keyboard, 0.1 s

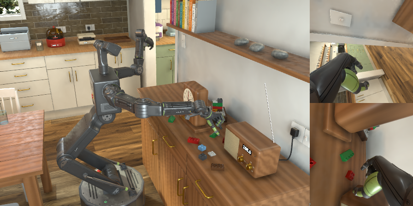R 351 804 1386, 50 83 -23, 40 1 92, 38, tips 15 10 125, 15 83 125, 7 43 75, -10 40 66, -21 39 59. L -75 583 2432, -26 79 56, -91 -1 -42, 26, tips 15 -18 124, 15 -75 126, 7 -43 74, -10 -40 66, -22 -39 59. Base. Camera 888, -1 41 91, 100 2 0

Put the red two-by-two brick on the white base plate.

R> d10 f8 q1 l1 L> x1
